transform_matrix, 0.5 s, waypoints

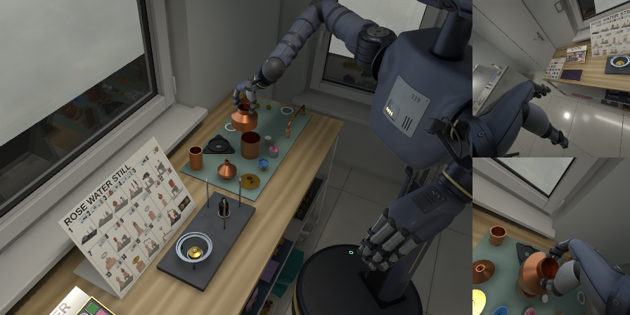R 366 -486 245, 0 0 -100, 46 -89 0, 43, tips 16 17 124, 25 75 125, 7 75 125, -10 42 56, -22 42 51. L 411 350 521, 0 0 -100, -100 0 0, 96, tips 15 12 123, 21 -106 124, 4 -106 125, -13 -107 122, -28 -104 102. Base. Camera 810 645 1077, -26 -70 -66, -94 33 2
right matrix: 0.890 0.456 -0.003 0.366 0.456 -0.890 -0.001 -0.486 -0.004 0.000 -1.000 0.245; gripper: 0.043; thumb: 0.016 0.017 0.124; index: 0.025 0.075 0.125; middle: 0.007 0.075 0.125; ring: -0.010 0.042 0.056; little: -0.022 0.042 0.051
left matrix: 0.003 -1.000 -0.002 0.411 -1.000 -0.003 -0.002 0.350 0.002 0.002 -1.000 0.521; gripper: 0.096; thumb: 0.015 0.012 0.123; index: 0.021 -0.106 0.124; middle: 0.004 -0.106 0.125; ring: -0.013 -0.107 0.122; little: -0.028 -0.104 0.102
base: 0.000 0.000 0.000

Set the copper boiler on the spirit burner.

right matrix: 0.494 0.870 -0.001 0.508 0.870 -0.494 0.001 -0.353 0.000 -0.002 -1.000 0.291; gripper: 0.028; thumb: 0.019 0.053 0.113; index: 0.022 0.057 0.120; middle: 0.006 0.057 0.119; ring: -0.011 0.042 0.057
left matrix: 0.003 -1.000 -0.002 0.410 -1.000 -0.003 -0.003 0.351 0.003 0.002 -1.000 0.521
